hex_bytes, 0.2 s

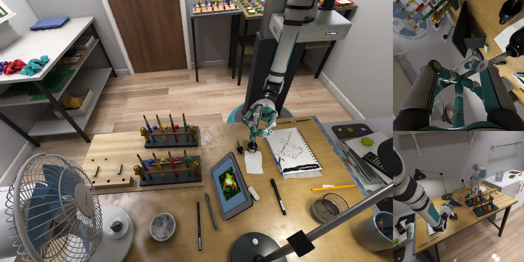R 178 526 425, -45 18 -87, 89 0 -46, 6, tips 0 -7 131, 28 -5 149, 6 12 134, -7 12 134, -29 -5 149. Base. Camera 668, -5 76 65, 100 7 0

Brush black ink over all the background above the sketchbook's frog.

79A80380A800800800FFF800800800800800800800800800800800800800800800800800800
